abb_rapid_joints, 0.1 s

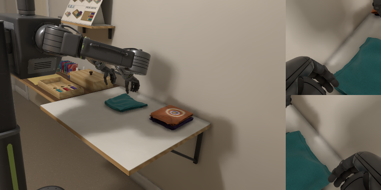R joints 75 40 -99 102 36 -53 71, 559 -101 914, 4 5 -100, 98 22 5, 30, tips 13 18 104, 17 60 105, 4 61 105, -10 61 102, -23 62 92. L joints 89 33 -118 101 38 -46 84, 558 83 913, 3 -5 -100, -97 23 -4, 31, tips 12 -18 105, 18 -61 106, 4 -60 105, -11 -61 102, -23 -63 92. Torso joints 783. Base. Camera -352 -1037 1385, 69 63 -35, 69 -72 7
T_ROB_R: MoveAbsJ [74.7,39.6,-98.7,101.6,36.4,-52.9,70.8], vmax, fine, tool0;
T_ROB_R: g_MoveTo 30.5;
T_ROB_R: Set_thumb [12.5,17.6,104.3];
T_ROB_R: Set_index [17.4,60.3,104.8];
T_ROB_R: Set_middle [3.6,61.1,104.8];
T_ROB_R: Set_ring [-10.4,61.5,102.5];
T_ROB_R: Set_little [-23.3,62.4,92.1];
T_ROB_L: MoveAbsJ [88.9,33.2,-117.7,100.7,38.2,-45.8,84.2], vmax, fine, tool0;
T_ROB_L: g_MoveTo 30.5;
T_ROB_L: Set_thumb [12.5,-17.6,104.6];
T_ROB_L: Set_index [17.6,-61.0,105.6];
T_ROB_L: Set_middle [3.6,-60.5,105.3];
T_ROB_L: Set_ring [-10.5,-61.5,102.2];
T_ROB_L: Set_little [-23.0,-62.8,91.8];
Set_torso [783.3];
Set_base [0.0,0.0,0.0];

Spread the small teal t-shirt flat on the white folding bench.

T_ROB_R: MoveAbsJ [79.8,37.2,-99.7,92.9,51.3,-50.4,56.7], vmax, fine, tool0;
T_ROB_R: Set_thumb [12.5,17.7,104.3];
T_ROB_R: Set_middle [3.4,61.1,104.7];
T_ROB_R: Set_little [-23.7,62.2,91.6];
T_ROB_L: MoveAbsJ [94.5,30.0,-121.3,92.2,55.3,-40.0,69.8], vmax, fine, tool0;
T_ROB_L: Set_thumb [12.4,-17.0,104.7];
T_ROB_L: Set_middle [3.6,-60.4,105.3];
T_ROB_L: Set_little [-22.7,-62.9,91.5];
Set_torso [781.6];
Set_base [0.0,0.1,0.0];
